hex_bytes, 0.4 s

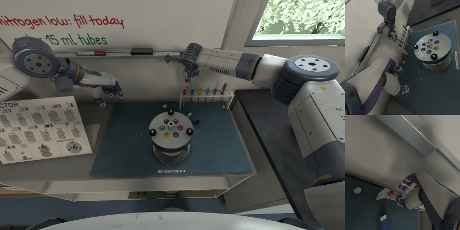R 79 432 586, 0 100 0, 18 0 98, 26, tips 15 27 124, 23 67 125, 6 68 125, -10 40 66, -22 39 60. L -216 339 345, 0 100 0, -76 0 -65, 22, tips 15 -21 125, 15 -73 126, 6 -43 74, -10 -40 66, -21 -39 60. Base. Head 0 50. Camera 1435, 0 77 64, 100 0 0

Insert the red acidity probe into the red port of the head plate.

84885B8D57F781A881B6C800800800800800800800800800800800800800800800800800800800800800C63800800800800800800800800800800800800800800800800800800800800
